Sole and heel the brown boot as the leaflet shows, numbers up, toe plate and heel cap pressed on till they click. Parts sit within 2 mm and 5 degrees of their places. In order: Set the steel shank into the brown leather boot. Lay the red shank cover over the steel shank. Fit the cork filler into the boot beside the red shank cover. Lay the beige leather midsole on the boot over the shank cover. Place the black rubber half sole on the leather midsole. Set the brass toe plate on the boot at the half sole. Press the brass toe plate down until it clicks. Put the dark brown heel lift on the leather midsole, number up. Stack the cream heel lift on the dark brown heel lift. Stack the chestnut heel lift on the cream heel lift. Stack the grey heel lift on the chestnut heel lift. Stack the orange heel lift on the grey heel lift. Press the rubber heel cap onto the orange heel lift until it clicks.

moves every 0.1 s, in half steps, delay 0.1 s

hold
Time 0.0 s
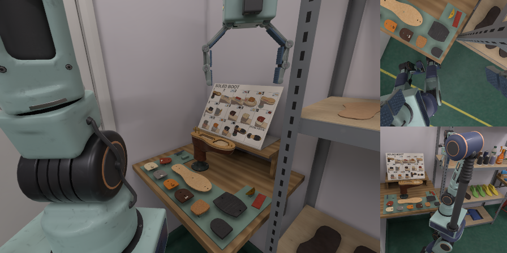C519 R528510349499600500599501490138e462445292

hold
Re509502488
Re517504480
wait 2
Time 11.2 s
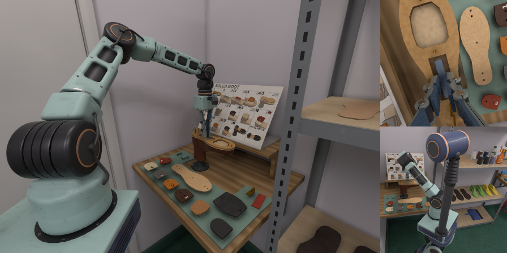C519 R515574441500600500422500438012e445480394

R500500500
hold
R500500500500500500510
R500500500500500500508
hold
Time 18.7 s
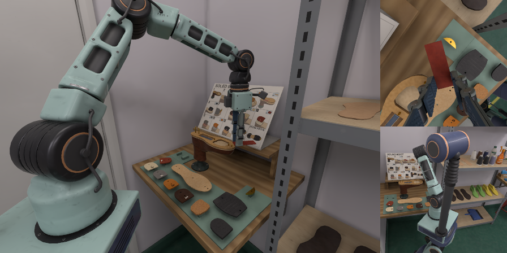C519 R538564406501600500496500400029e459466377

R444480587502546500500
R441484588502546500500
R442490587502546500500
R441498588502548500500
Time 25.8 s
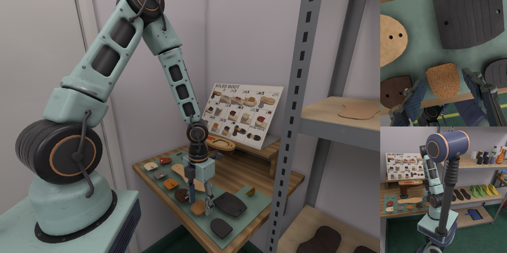C519 R503615373500600500567500426060e471464368

hold
hold
R500500500500500500492
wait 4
R500488500
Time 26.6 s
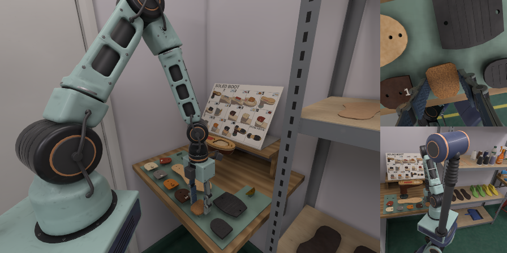C519 R503615373500600500567500426055e471464368

R500472502500498500500
R501450502500486500500
R502428507500470500500
R507410514498456500500
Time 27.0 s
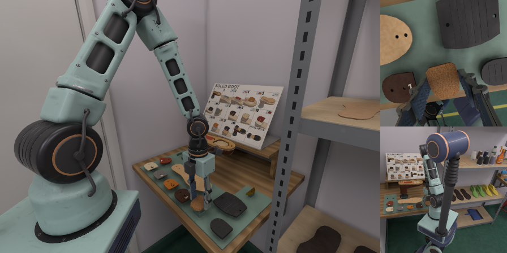C519 R503607374500600501573500431055e463458363

R511398521498450500500
R517396531498448501500
R521400540498446501500
R528408554498446500500
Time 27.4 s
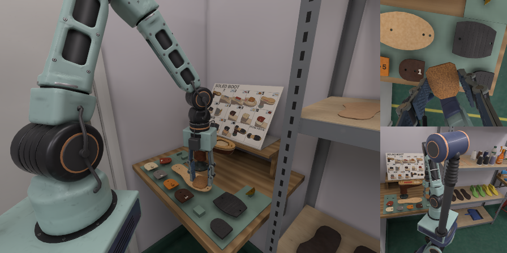C519 R506586379500600500593500463055e453450351

R535418566500446500500
R541432576500446500500
R545446585500446500500
R547458592500446500500
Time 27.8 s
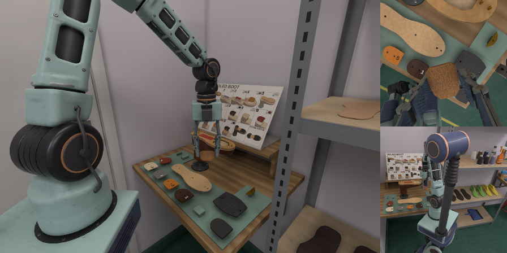C519 R513569394500600500600500502055e454451353

R549468594500446500500
R549480594500448500500
R546492588502452499500
R536510571502460499500e532538547
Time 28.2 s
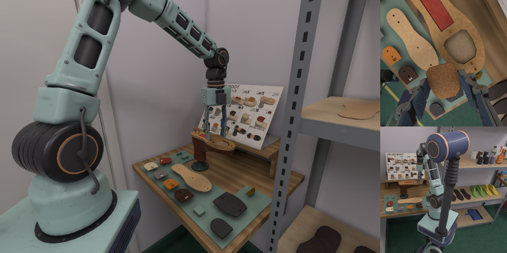C519 R524562414499600499591501541055e463459365

R527526550502468499500e525534539
R514532528502476499500
R506526510502484499500
R502514500
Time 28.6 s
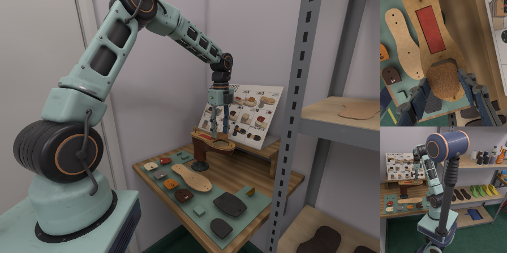C519 R528568423500600500580500560055e467464371

R500504500500498500500
hold
hold
R502504499
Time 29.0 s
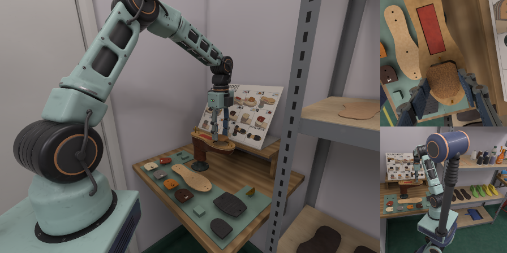C519 R528569423500600500579500562055e467464371

R504508499500498500500
R504514499
R502520500
R500524500
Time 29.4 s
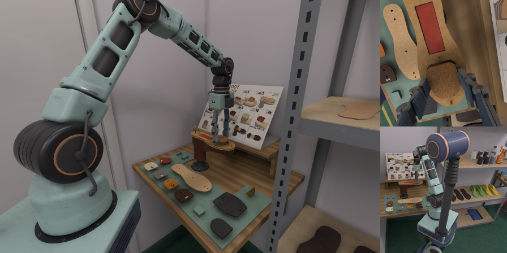C519 R529571423500600500578500563055e468465372

R500520500
R500510498
hold
hold
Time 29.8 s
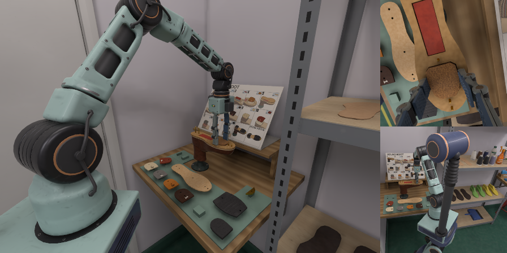C519 R529574423500600500578500563055e469466373

R500502500500500500510
R500502500500500500508
hold
hold
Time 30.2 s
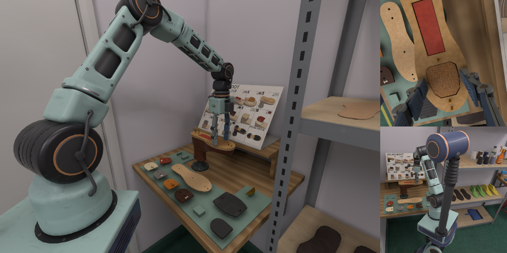C519 R529574423499600500578500563063e469466373

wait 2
R498492500
R496480501500502498513
R487472503500518500500
R476472504500534500500
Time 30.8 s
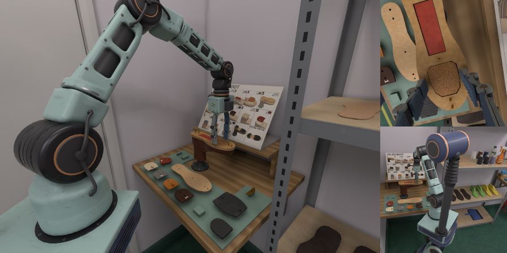C519 R529572423500600500578500562063e468465372

R466478506500548500500
R457480506500556500500
R451486508500558500500
R448488510500562500500
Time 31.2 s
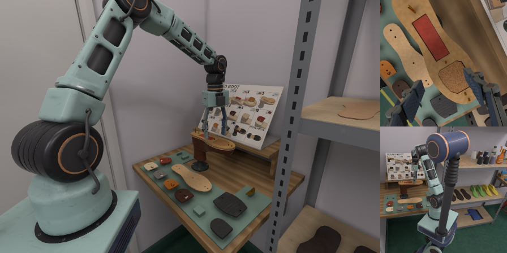C519 R520567424500600500596500528076e459461371

R449494508500562500500
R449496508501560502500
R449500508501560502500
R451502508500560500500e460496505
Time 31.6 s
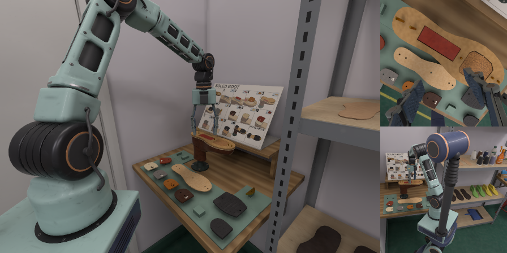C519 R510565426500600500599500487076e453459370

R451510508500560500500
R451518508500560502500
R457528506500562502500
R464534505500562500500
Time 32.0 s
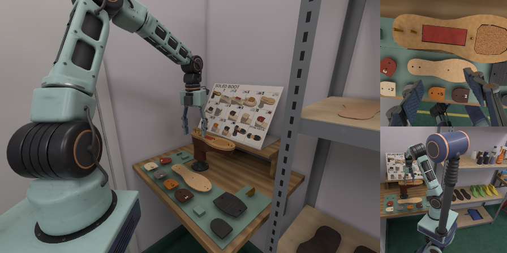C519 R498568427500600500580500440076e444459371

R468540506502560500500
R472544503502560500500
R479546503500560500500
R481548503500560500500
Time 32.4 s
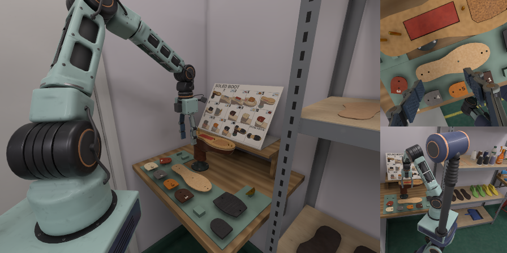C519 R492576428500600500549500413076e440461374

R485550502502560500500
R487550501502560500500
R489550501500560500500e479530536
R491550502500560500500e479534536
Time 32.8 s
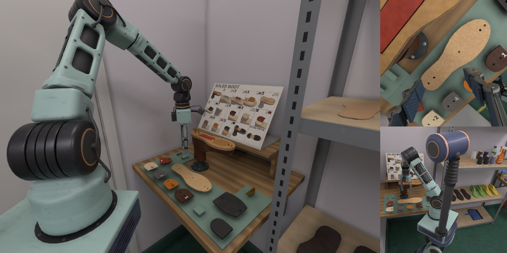C519 R488588429500600500500500400076e435468383

R493552502502560500500e484534533
R496552499502562500500
R496552501502562500500
R496550501500558500500
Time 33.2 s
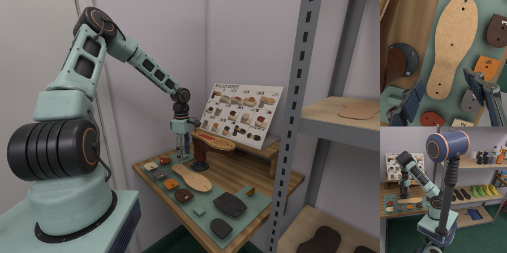C519 R487598429500600500460500408076e432473388

R498544500500552500500
R500536500502544500500
R500526500502530500500
R500516500500518500500
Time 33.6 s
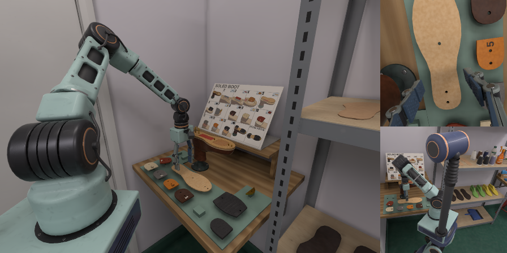C519 R487608429500600500426500433076e431482395

hold
hold
R500500500
hold
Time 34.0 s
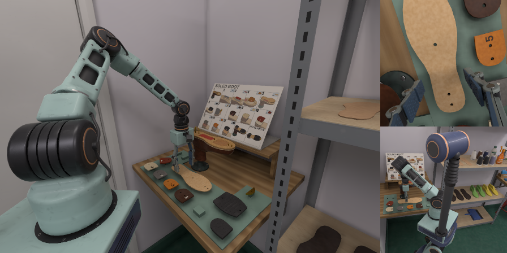C519 R487610429500600500422500437076e430482395

R500502500
R499510498
R499518498500502500500
R499524498
R500524500
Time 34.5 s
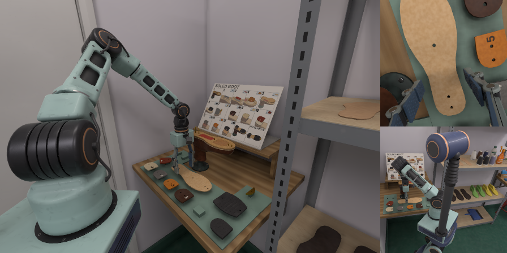C519 R486613429500600500422500438076e431484397

R502518500
R500510500
R500506500
R500502500
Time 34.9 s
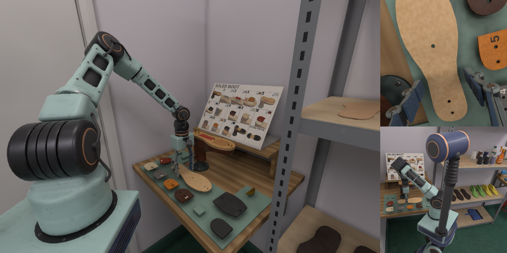C519 R486616429500600500422500438076e432486398

hold
R500498500500500500473
hold
hold
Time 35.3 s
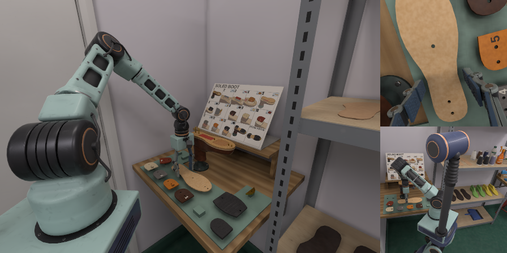C519 R487616429500600500422500438062e432485398

hold
hold
hold
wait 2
R498492500
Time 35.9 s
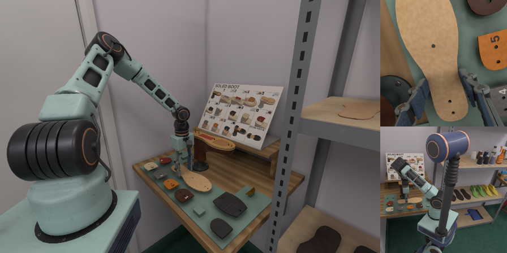C519 R487616429500600500422500438057e432485398

R498478500
R499456498
R497436497
R497416497e473458467
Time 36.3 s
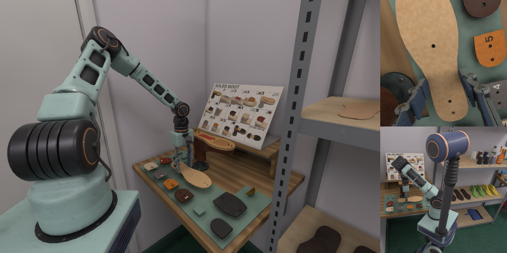C519 R486607428500600500422500438057e430480394

R499402498e473456460
R500398498
R504398501
R509396504
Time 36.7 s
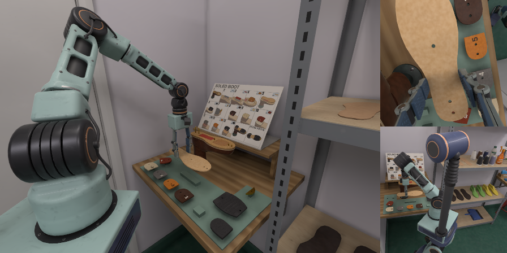C519 R486585428500600500422500438057e425470384

R513398505
R524404510
R535410519
R552428529500502500500
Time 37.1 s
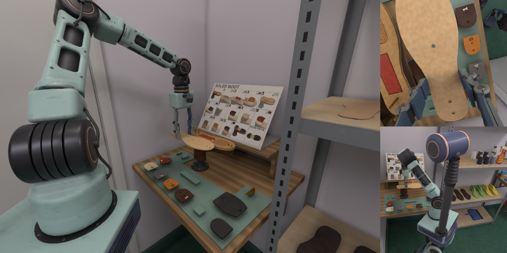C519 R491564431500600500422500438057e427465379

R568450535
R576476541
R578496544e556546549
R565514537
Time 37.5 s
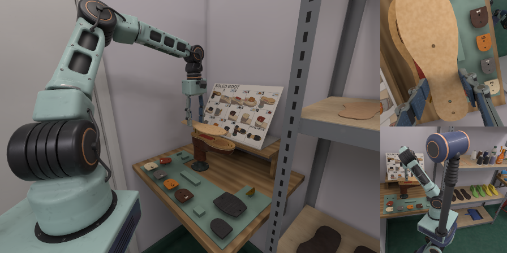C519 R504557438499600499421499438057e436469384

R545526526
R526528513
R509524504500500498500
R501512502
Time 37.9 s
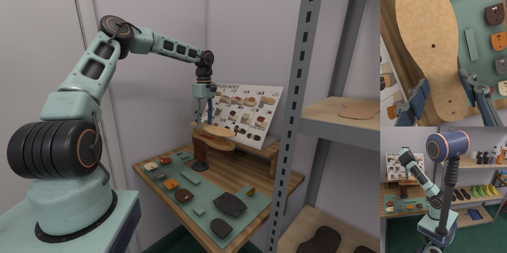C519 R513562443500600500421500438057e444477392

hold
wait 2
R500502498
R500506498
R500514500
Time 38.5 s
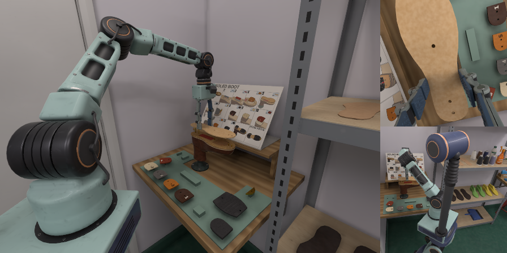C519 R513563443500600500421500438057e444477392

R500520500
R500524500
R500526500
R500528500
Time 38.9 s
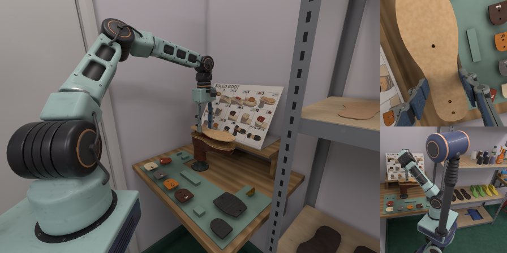C519 R513568443500600500421500438057e444479393

R500526498
R500522498
R500518500
hold
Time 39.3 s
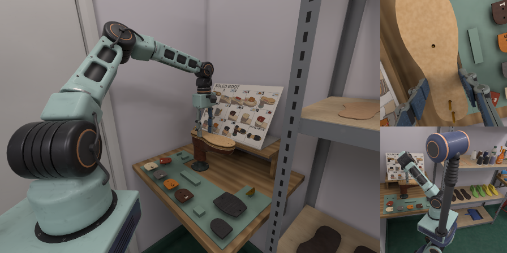C519 R513573443500600500421500438057e444480394

R500502500
hold
hold
R500502500500500500510
R500502500500500500508
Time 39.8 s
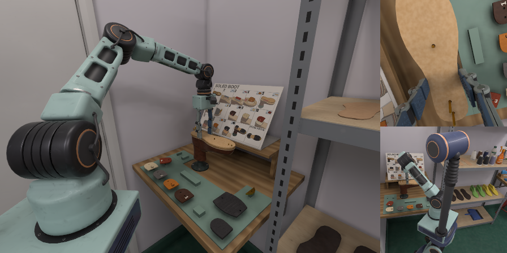C519 R513574443500600500421500438058e445481394

hold
hold
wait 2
R500488500
R500474500500500500540
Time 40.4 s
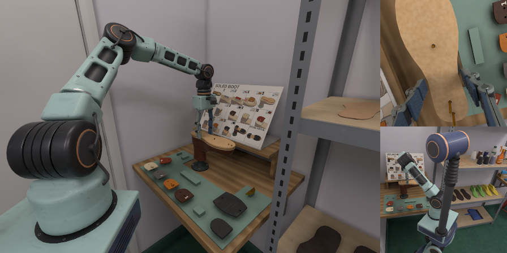C519 R513574443500600500421500438066e445480394

R500452500500500500540
R500432498500500500539
R501414494
R502400490e497472477
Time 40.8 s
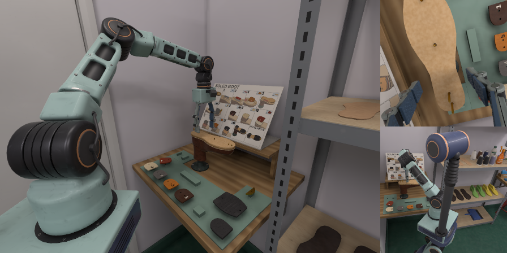C519 R513562443500600500421500438098e444476390

R502394482e500472475
R504398474500498500500
R510414461
R512434450
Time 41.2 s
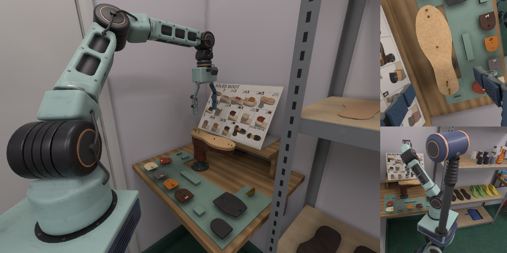C519 R514542439500600500422500438107e444470386

R515466438
R516498428
R519532422
R520554420
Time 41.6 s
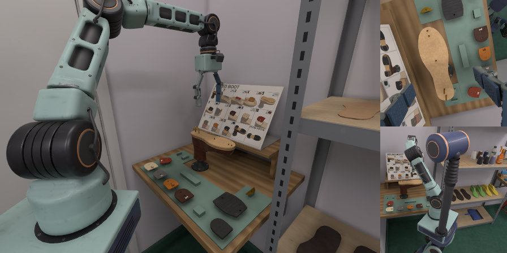C519 R517534426500600501422501438107e444463378

R519570424
R518576426e499496494
R517580430
R516582434498500500500
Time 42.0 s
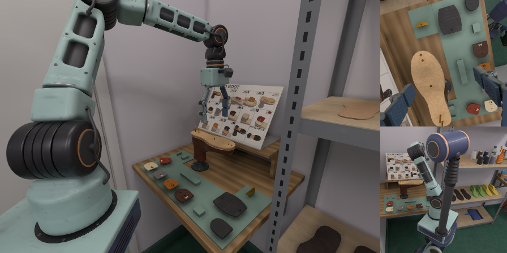C519 R522551407500600501422500438107e444460374

R516582436
R513586437
R512588441
R514588444
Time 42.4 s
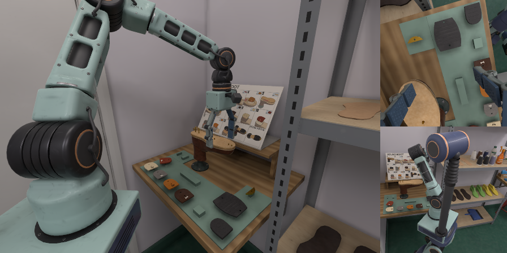C519 R525567395500600500422500438107e448461374

R513590448
R512592450500498500500
R511596455e548534524
R509596463
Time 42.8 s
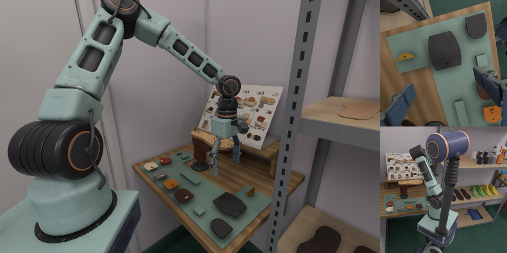C519 R528587384500600500422500437107e458466378

R504590474
R504574483
R502550492
R499532498
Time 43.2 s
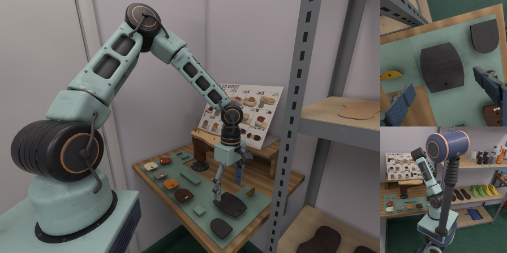C519 R529606378499600500422500437107e468474382

R500514500
hold
R500500500
hold
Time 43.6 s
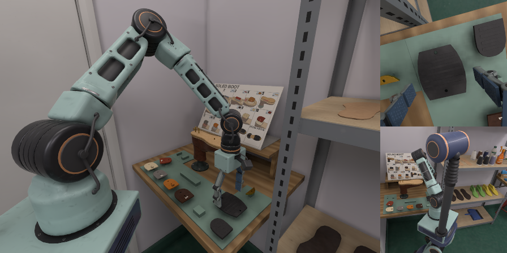C519 R529610377500600500422500437107e470476383

R500502502
R499510504500502500500
R498520508
R499524506
R501524502
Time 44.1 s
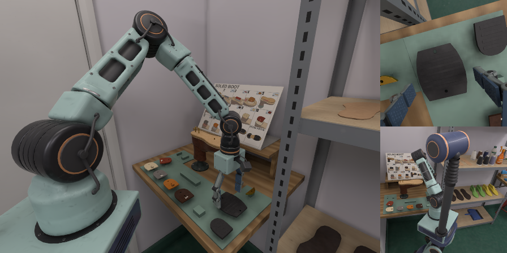C519 R529613378500600500422500438107e471478384

R500520500
R500512500
R500504500
hold
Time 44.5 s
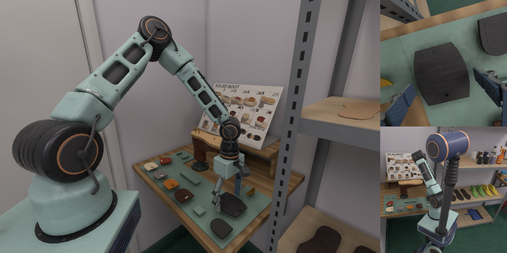C519 R529617378500600500422500438107e473480385

hold
R500500500500502500477
hold
hold
hold
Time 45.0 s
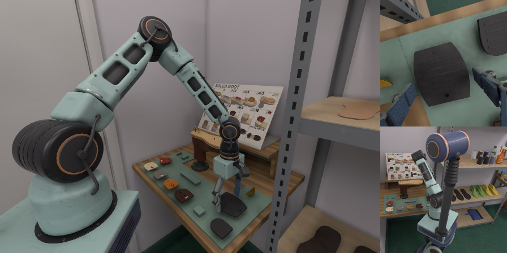C519 R529617378500600500421500438099e473480385

hold
hold
hold
hold
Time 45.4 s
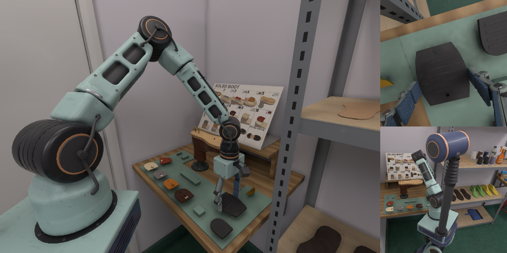C519 R529617378500600500421500438088e473480385

R500492500
R500478500
R500452502
R499432504
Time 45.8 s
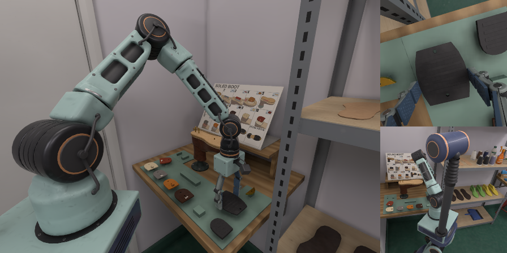C519 R529612379500600500421500438088e470477384

R501412506
R500402510498498500500
R500396516
R501396523e451466480
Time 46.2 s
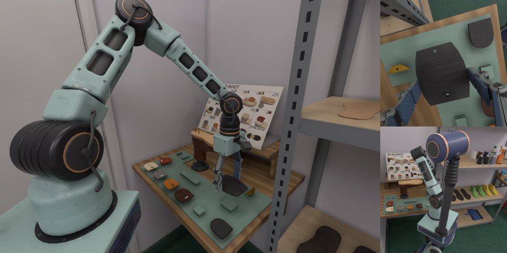C519 R529591381501600500422501438088e460467378

R500402533e457474483
R499404545e463480485
R497416561e470490495
R498430576e480500507
